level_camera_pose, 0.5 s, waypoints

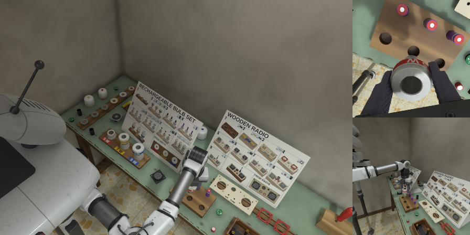R 139 1060 562, 0 100 0, 100 0 1, 49. Base. Camera 1199, 5 74 67, 100 -7 0
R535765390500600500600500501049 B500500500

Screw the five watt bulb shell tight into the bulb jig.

R512753410499600500565501576039
